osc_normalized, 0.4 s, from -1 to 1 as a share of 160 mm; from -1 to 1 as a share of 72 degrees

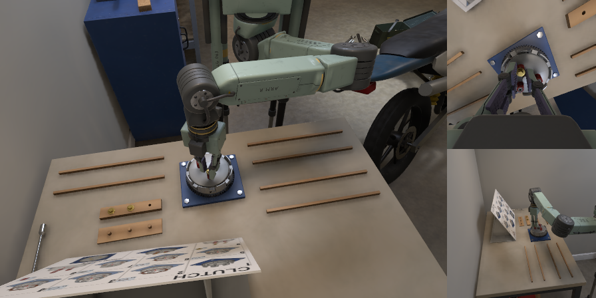R 658 -113 101, 0 0 -100, -28 -96 0, 17. Base. Camera 1059 -29 661, -63 -7 -77, -7 100 -4

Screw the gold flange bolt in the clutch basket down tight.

[0.009, 0.004, 0.003, 0.002, 0.001, 0.699, 0.71, 0.000, 0.000, 0.000]
